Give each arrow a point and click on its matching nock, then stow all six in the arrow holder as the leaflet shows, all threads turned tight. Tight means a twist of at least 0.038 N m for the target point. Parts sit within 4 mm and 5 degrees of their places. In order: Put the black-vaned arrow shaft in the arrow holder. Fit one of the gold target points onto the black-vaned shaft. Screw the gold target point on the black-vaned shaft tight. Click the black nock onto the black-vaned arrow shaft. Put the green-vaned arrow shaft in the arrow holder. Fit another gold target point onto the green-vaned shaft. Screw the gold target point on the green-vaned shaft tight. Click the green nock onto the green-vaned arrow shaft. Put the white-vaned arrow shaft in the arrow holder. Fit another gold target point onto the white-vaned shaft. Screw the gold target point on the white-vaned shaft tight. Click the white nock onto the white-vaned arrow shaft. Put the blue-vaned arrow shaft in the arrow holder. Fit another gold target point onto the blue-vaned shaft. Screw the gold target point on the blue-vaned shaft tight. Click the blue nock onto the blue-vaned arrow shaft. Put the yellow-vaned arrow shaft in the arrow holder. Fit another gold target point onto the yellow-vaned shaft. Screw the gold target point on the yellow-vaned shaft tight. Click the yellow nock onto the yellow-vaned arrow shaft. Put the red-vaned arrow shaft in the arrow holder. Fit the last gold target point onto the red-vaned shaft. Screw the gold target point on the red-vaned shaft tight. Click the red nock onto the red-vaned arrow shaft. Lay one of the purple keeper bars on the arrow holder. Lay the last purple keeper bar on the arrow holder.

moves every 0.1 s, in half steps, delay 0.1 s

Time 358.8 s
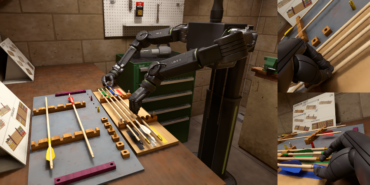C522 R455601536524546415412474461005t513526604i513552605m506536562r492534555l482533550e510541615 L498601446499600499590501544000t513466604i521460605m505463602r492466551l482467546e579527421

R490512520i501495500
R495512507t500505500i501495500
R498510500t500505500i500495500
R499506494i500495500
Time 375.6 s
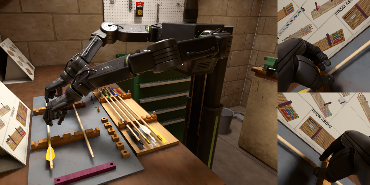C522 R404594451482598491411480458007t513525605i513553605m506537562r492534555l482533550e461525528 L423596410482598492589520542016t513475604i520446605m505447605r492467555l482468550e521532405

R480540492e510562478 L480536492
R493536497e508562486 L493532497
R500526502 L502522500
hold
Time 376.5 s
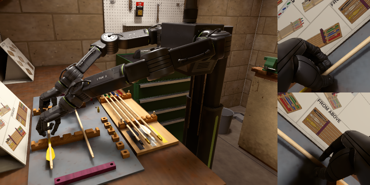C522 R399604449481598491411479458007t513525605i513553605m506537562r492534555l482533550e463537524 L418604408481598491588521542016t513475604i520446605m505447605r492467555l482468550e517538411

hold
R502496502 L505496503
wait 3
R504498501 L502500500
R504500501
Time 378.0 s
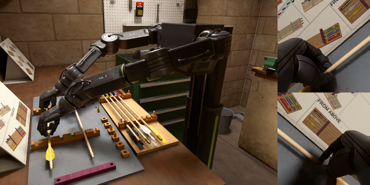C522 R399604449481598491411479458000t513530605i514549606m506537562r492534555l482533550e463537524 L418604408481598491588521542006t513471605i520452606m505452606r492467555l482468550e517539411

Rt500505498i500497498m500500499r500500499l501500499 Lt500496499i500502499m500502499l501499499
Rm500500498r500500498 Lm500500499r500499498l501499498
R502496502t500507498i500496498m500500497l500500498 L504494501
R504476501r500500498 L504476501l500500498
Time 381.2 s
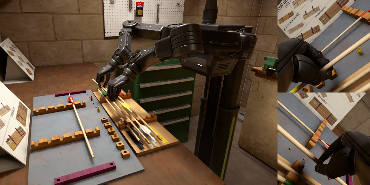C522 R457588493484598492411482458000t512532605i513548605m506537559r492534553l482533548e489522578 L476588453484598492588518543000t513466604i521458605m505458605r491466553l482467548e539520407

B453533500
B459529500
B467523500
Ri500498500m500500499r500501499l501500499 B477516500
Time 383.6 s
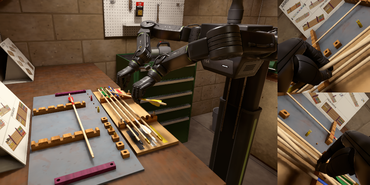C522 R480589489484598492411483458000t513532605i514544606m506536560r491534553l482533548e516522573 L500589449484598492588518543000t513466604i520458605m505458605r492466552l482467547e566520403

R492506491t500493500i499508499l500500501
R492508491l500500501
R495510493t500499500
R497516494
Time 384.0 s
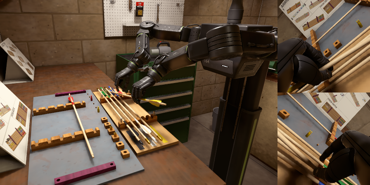C522 R478590488484598492411483458008t512525605i513554605m506537562r491533555l482533549e515522571 L500589449484598492588518543000t513466604i520458605m505458605r492466552l482467547e566520403

R499520496
R502526498
R502522500
hold
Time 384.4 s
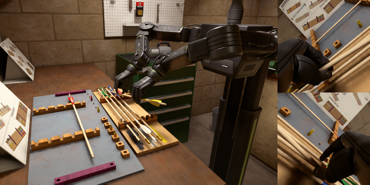C522 R478594487484598493411483457008t512525604i513554605m506537562r491533555l482533550e514524570 L500589449484598492588518543000t513466604i520458605m505458605r492466552l482467547e566520403

hold
hold
R504498499
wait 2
R504498497
hold
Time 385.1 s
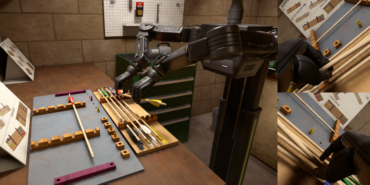C522 R478595487484598492411483458008t512525604i513554605m506537562r491533555l482533550e514525570 L500589449484598492588518543000t513466604i520458605m505458605r492466552l482467547e566520403

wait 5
Rt500503500i500498500
Rt500505500i500496500
Rt500505500
Rt500505500i500496500
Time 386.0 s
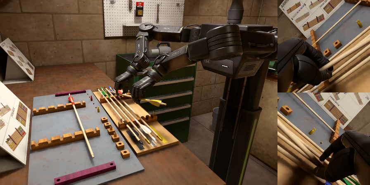C522 R478595487484598492411483458005t512527605i513552605m506537562r491533555l482533550e514525569 L500589449484598492588518543000t513466604i520458605m505458605r492466552l482467547e566520403

Rt500505500i500496500
Rt500505500i500495500
Rt500499500i501495500
Rt501505498i501496498
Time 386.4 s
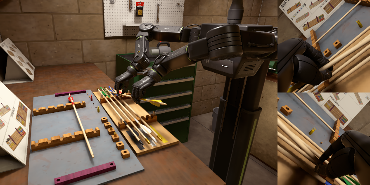C522 R478595487484598492411483458000t512531605i513548606m506537562r491533555l482533550e514525570 L500589449484598492588518543000t513466604i520458605m505458605r492466552l482467547e566520403

Ri501496498m500500498r500501498l501500499
Rt501509498i501496499m500500497l501500498
Rt500507499r500500498
Rt500506499i500495499m500500498r500500498l500500498
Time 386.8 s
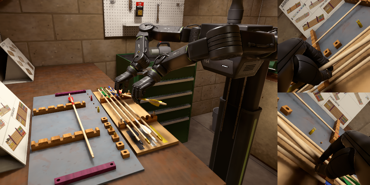C522 R478595487484598492411483458000t513531605i514547605m506537561r491534554l482533549e514525570 L500589449484598492588518543000t513466604i520458605m505458605r492466552l482467547e566520403

R502498500i500495498
hold
hold
hold
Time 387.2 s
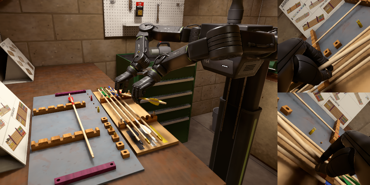C522 R478595487484598492411483458000t512532605i514546605m506537559r491534552l482533547e514525570 L500589449484598492588518543000t513466604i520458605m505458605r492466552l482467547e566520403

R508496490 L508496490e505490495
R515492481 L515494481e510484488
R520490474 L518492474e513476485
R521488470 L521492472e515472485
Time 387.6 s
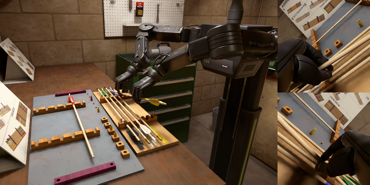C522 R478595486484598492411483458000t512533605i514545605m506537559r491534552l482533547e514525569 L501588448484598492588518543000t513466604i520458605m505458605r492466552l482467547e567519403

R521490470 L521490470
R521488470 L521490470
R521488470m500500499e490490469 L521490470
R521488470 L521490470
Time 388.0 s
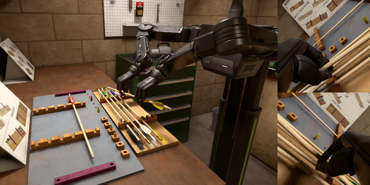C522 R481594482484598492411482458000t512534604i514544605m506537559r491534552l482533547e512525565 L503587444484598492588518543000t513466604i520458605m505458605r492466552l482467547e570515399

R521488470 L520490468
R521486470 L521490470
R516490479 L516492477
hold
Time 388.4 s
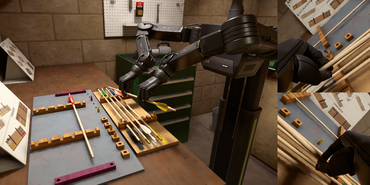C522 R484592476484598493411483458000t512534604i514544605m506537558r491534552l482533547e511523560 L507586438484598492588518543000t513466604i520458605m505458605r492466552l482467547e574514395

hold
R502498500
hold
hold
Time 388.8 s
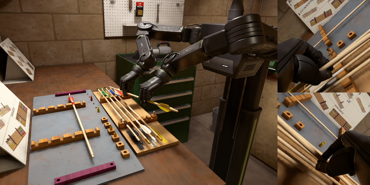C522 R485591475484598493411483458000t512534604i514544605m506537558r491534552l482533547e510523559 L508585436484598492588518543000t513466604i520458605m505458605r492466552l482467547e575513394

hold
hold
L502500500
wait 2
R503494504 L502508500
R503490507 L500516502
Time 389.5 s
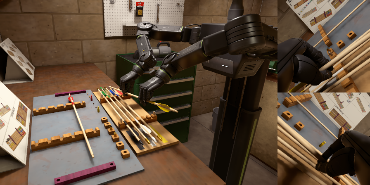C522 R485591475484598493411483458000t512534604i514544605m506537558r491534552l482533547e510523559 L507585436484598492588518543000t513466604i520458605m505458605r492466552l482467547e575513394

R502488512 L499524506
R503490516 L498524511
R502496520 L497522517
R501502526 L496520521e481512520
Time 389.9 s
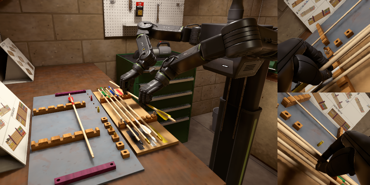C522 R485590477484598492411482458000t512534604i514544605m506537558r491534552l482533547e511523561 L507589437484598492588518543000t513466604i520458605m505458605r492466552l482467547e574516394

R500508533 L493518528
R499514537e509504529 L492518532
R499516539 L490516534
R499518539 L492516534
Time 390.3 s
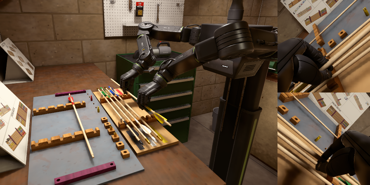C522 R485591481484598492411482458000t512534604i514544605m506537558r491534552l482533547e512523565 L506592441484598492588518543000t513466604i520458605m505458605r492466552l482467547e570518398

R500518533 L493518528
R501520524 L496520521
R501520514 L498520513
R501520506 L501518506
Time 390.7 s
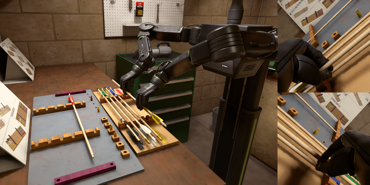C522 R485594487484598492411483458000t512534604i514544605m506537558r491534552l482533547e514525570 L504595446484598492588518543000t513466604i520458605m505458605r492466552l482467547e567521402

R502514502 L502514502
hold
hold
hold
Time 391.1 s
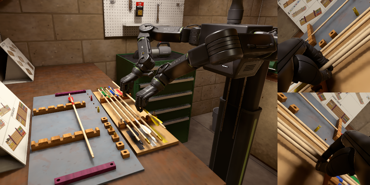C522 R484597488484598492411483458000t512534604i514544605m506537558r491534552l482533547e514526571 L503598447484598492588518543000t513466604i520458605m505458605r492466552l482467547e566523403

R506506501 L506504499
R506512501500498500500 L506508501500502498500
R506518501 L508514500
R506522501 L506518501
R506522501 L506520501e494510509
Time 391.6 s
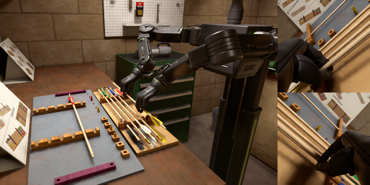C522 R485598488484598492411483457000t512534604i514544605m506537558r491534552l482533547e514527571 L504599447484598492589517543000t513466604i520458605m505458605r492466552l482467547e566524403

R504522501 L504520501t500497500
R504516501t500500499i500500499m500500501l500500501 L504514501t500499500i500499500m500499500l500500501
Rt500496500i499505500m499500503r500500502 Lt500504500i500494500m500493500r500500502
Rt500493500i499507501m499500504r500499502l501499502 Lt500507500i500490500m500490500
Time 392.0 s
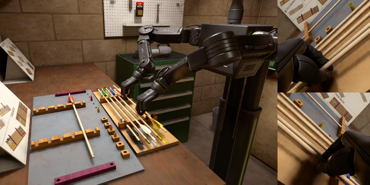C522 R485603488484598492411483457000t512534604i514544605m506537558r491534552l482533547e514530570 L504603448485599492589517542000t513466604i521458605m505458605r491466552l482467547e565526404

R504498499t500493500i499507501m500500502r500499502l501499502 Lt500507500l500500501
Rt500495500m500500502r500500502l500500501 Lm500492501r500500502l500500501
Rl500500501 Li499498500l500500501
L502500498m500494502r500500501
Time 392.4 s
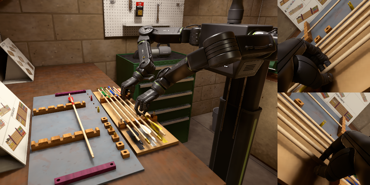C522 R486603488484598492411483457004t512527604i513551605m505537562r492533554l482532549e514530570 L505603448485599492589517542010t513472604i520449605m505451604r492466555l482467549e565526404

Ll500500501
Lm500494502
hold
Lm500494502l501500500
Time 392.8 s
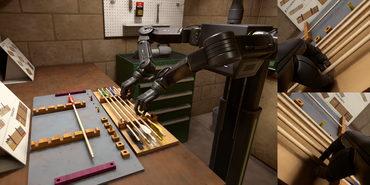C522 R485603488484598492411483457005t512526604i513552605m505537563r492534555l482532550e514530570 L505603448485599492589517542012t513473604i520448605m505449604r492466556l482467550e565526404

hold
hold
Lm501494502
Lm501494503
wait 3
Lm500494502
R500500500
Lm500493502
hold
hold
L502500500
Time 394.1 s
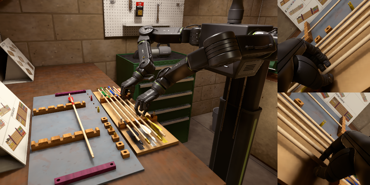C522 R485603489484598492411483457005t512526604i513552605m505537563r492534555l482532550e514530570 L505603448485599492589517542012t513473604i519448605m505448605r492466556l482467550e565526404

R502496498 L504498499
R502478498 L504488499
R501456496t500497500i499503500e500472502 L504476499e502494500
R498436480493502495500 L504464499e504478497
R494430458486504490500t500497500i500503500 L506458497t500498500i500501500m500503499
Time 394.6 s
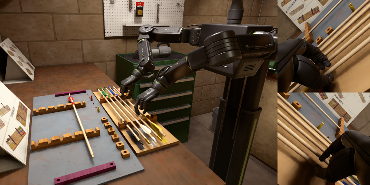C522 R485599488485598492411483457007t512525604i513553605m505537563r492534555l482532550e514528571 L505601448485599492589517542015t513473604i519448605m505443607r492466556l482467550e566525404

R489438431475506486500 L510454486502500500500t500496500i500504500m500509498
R483456412466508482500 L514454475502500498500
R481474400461510479500 L516458464503500495500t500496500i500504500m500507499
R478488396459510477500 L520466456503500493500t500497500i500504500m500506500
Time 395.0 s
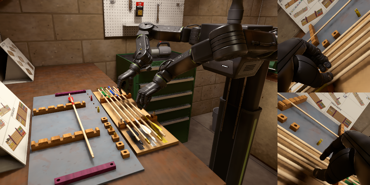C522 R483590476492597478409485463010t512523604i513555605m505537563r492534555l482532550e513524567 L506593446485599493589516542006t513470604i520451605m505450605r492466556l482467550e568520401

R480496396459510477500e482528438 L524478445504500491500t500497500i500504500m500505500e539474458
R480500396457510478500e485532440 L529488438506500489500t500496500i500504500m500505500
R480502396457510478500 L532498433506500487500i500504500m500504500
R480504396457510478500 L532506433508500486500t500499500i500501500m500501500
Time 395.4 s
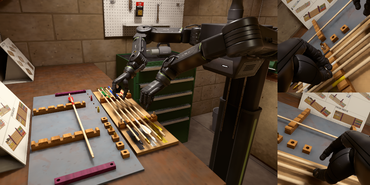C522 R479589458504590457405490471010t512523604i513555605m505537563r492534555l482532550e510528557 L510590437491599496590510543000t513466604i520456605m505456606r492466556l482467550e574515394

R480508396457510478500 L530510431507500484500t500494498i499503499m499504498r500500499l500500499
R480516396457510480500 L529510436506500487500t501490496i499505498m499506497r500500497l500500498
R481532400464510480500 L520506456504500489500
R485546411471508485500e509566419 Lt500497499i500502499m500502499l500500498
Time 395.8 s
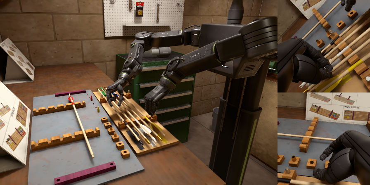C522 R476590440512576436403497478010t512523604i513555605m505537563r492534555l482532550e509536546 L515592426499600499590502543000t513464604i520457605m505459605r492466554l482467548e583515386

R491542443482506491500 L505500495r500500498l500500498
R497526472
Lr500499498l500499499
hold
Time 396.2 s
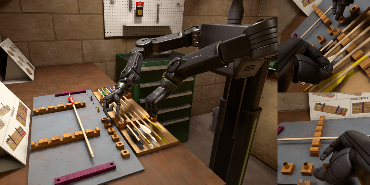C522 R474596430514569429402500481010t512523604i513555605m505537563r492534555l482532550e510545536 L516592424500600500590499543000t513465604i520457605m505459605r492467552l482467546e585515384

hold
R502500502498500500500
hold
hold
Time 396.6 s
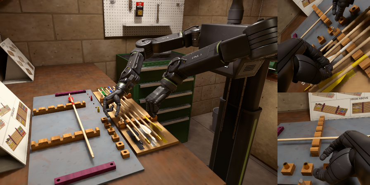C522 R474596430514568428402500481010t512523604i513555605m505537563r492534555l482532550e510545536 L516592424500600500590500543000t513465604i520457605m505459605r492466551l482466546e585515384

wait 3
R502498502
R500496502
hold
hold
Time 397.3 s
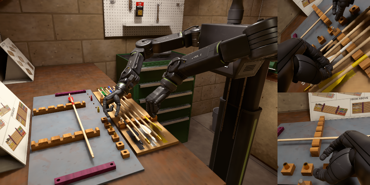C522 R474596430514568428402500481010t512523604i513555605m505537563r492534555l482532550e510546536 L516592424501600500590500543000t513465604i520457605m505459605r492466551l482466546e585515384

hold
R503512483
R502524465
R501532453
R502532455500502500500
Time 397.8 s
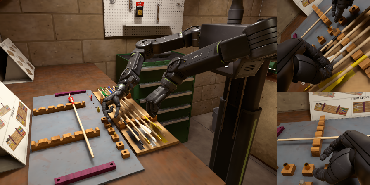C522 R474597429514568428402500481010t512523604i513555605m505537563r492534555l482532550e510547533 L516592424500600500590500543000t513465604i520457605m505459605r492466551l482466546e585515384

R505528462
R507524472
R505516485 L502498502
Le495496505
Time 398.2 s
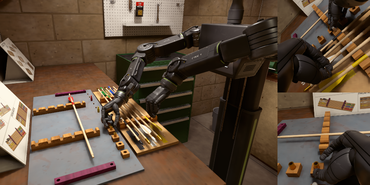C522 R474603421514568428402500481010t512523604i513555605m505537563r492534555l482532550e513551525 L516592424501600500590499543000t513465604i520457605m505459605r492466551l482466546e585515384

hold
R502498500
hold
hold
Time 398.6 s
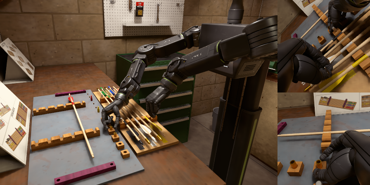C522 R474604420514568428402500482010t512523604i513555605m505537563r492534555l482532550e513552524 L516592424500600500590500543000t513465604i520457605m505459605r492466551l482466546e585514385

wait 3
R502498502t500503500i500497500
Rt500505500i500495500
hold
Rt500504500i500495500
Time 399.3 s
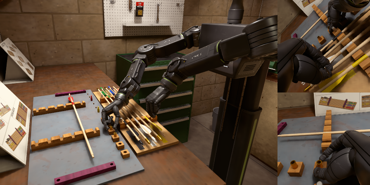C522 R474604419513568428402500482005t512526604i513552605m505537563r492534555l482532550e513551524 L516592424500600500590500543000t513465604i520457605m505459605r492466551l482466546e585514385

Rt500504500i500495500
Rt500499500i500495500
Ri501495500
Rt501505499i501495498m500500499l500501500
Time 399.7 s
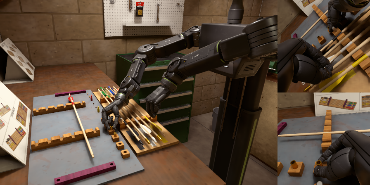C522 R474604419514568428402500482002t512528605i513548606m505537563r492534555l482532550e513551524 L516592424500600500590500543000t513465604i520457605m505459605r492466551l482466546e585514385

R502498502m500500497r500500498l500501499
Rt501507499i501495498l501500498
Rm500500497r500500497l501500498
Rm500500497l500500498
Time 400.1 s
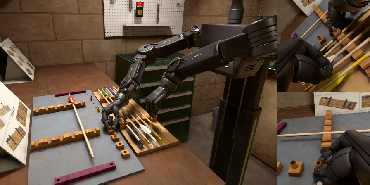C522 R474604419514568428402500482001t512528605i514547606m505537560r492534554l482533548e513551524 L516592424500600500590500543000t513465604i520457605m505459605r492466551l482466546e585514385

R502496502r500501498
R502488502l500501499
R502476502502500500500 L501498504
R501456508504500501500 L492496522
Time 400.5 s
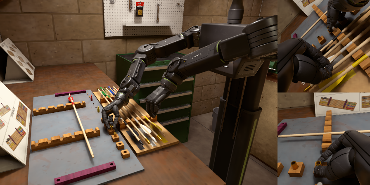C522 R474603419513568428402500482001t512528605i514547606m505537557r492534551l482534546e513551524 L516592424501600500590500543000t513465604i520457605m505459605r492466551l482466546e585514385

R501442516511500504500e483444509 L483494542
R499434537522498510500e479422520 L476494557
R495436562533496514500e479408530 L473492562
R494448589540496517500e481410548 L471492564
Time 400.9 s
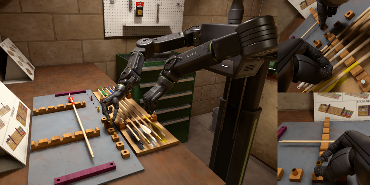C522 R474594423511574433402498481001t512528605i514547606m505537557r492534551l482534546e511544526 L513591430501600500590499543000t513465604i520457605m505459605r492466551l482466546e581514388

R493466611544496516500 L471492564e456500547
R492482628546496516500 L473492564
R491488636546496516500 L473490562
R492496640546496516500 L473492564
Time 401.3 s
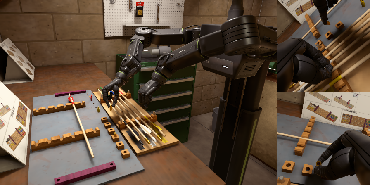C522 R472589441504588453403493478001t512528605i514547606m505537557r492534551l482534546e508530536 L508590441501600500590499543000t513465604i520457605m505459605r492466551l482466546e573514396

R490498640546496516500 L471494564
R490498640546496516500e510462573 L471496564
R490500640546496516500e513462571 L473500562
R492500640544496516500e517464570 L476508557
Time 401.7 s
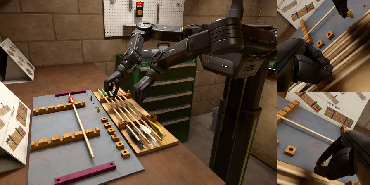C522 R469589465496597477404489474001t512528605i514547606m505537557r492534551l482534546e509523550 L503589451501600500590499543000t513465604i520457605m505459605r492466551l482466546e567515404

R491500638544496516500e519476570 L479516551
R491500638544496516500e522496575 L482524542
R491500638546496516500e524506573 L484530536
R491500638546496516500e529514580 L490534524
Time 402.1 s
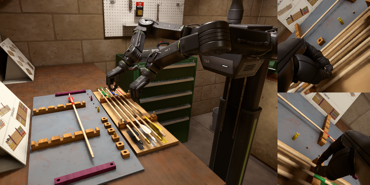C522 R467589486487599497406487470001t512528605i514547606m505537557r492534551l482534546e512518563 L499592459501600500590499543000t513465604i520457605m505459605r492466551l482466546e562518412

R491500638546496516500e533516579 L497534515
R491500638546498518500 L501522504
R491502638546498518500
R491504638546498518500e542524569 L504502497
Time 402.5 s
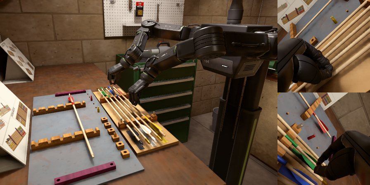C522 R465589513476594525408486464001t512528605i514547606m505537557r492534551l482534546e518521576 L497598463501600500590499543000t513465604i520457605m505459605r492466551l482466546e560522416

R491510636546496518500e543530565
R492528622544496516500e537538554
R494544599537498515500e522536532
R497554558527498511500
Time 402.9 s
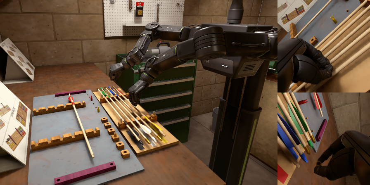C522 R463591536467582546410487458001t512528605i514547606m505537557r492534551l482534546e525525588 L498598462501600500590500543000t513465604i520457605m505459605r492466551l482466546e560522416

R498554521516500507500
R500538500
R501520496504500501500
hold
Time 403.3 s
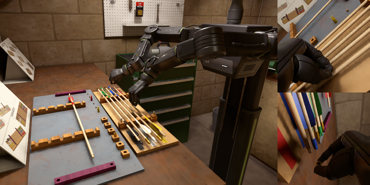C522 R462599541464576553411488457001t512528605i514547606m505537557r492534551l482534546e525529588 L497598462501600500590499543000t513465604i520457605m505459605r492466551l482466546e560523416

hold
hold
hold
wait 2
R503496495
